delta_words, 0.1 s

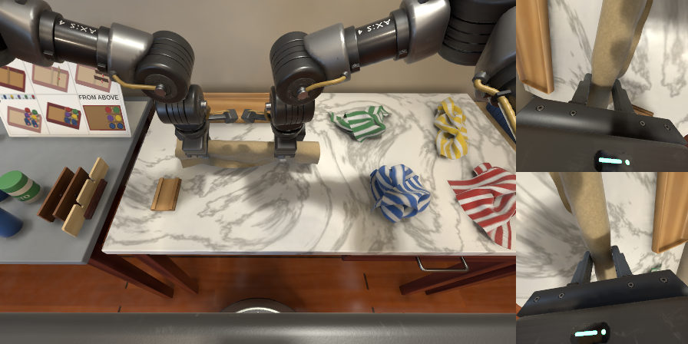R 62 477 421, 0 95 33, 1 -33 95, 35. L -140 478 423, 1 94 33, 0 33 -94, 37. Base. Head 0 54. Camera 1392, 0 81 58, 100 0 0

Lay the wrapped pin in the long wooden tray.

R left 17 up 8 away 24 close 3 L left 18 up 8 away 24 tipnear 1 close 3 B500500500 E501500
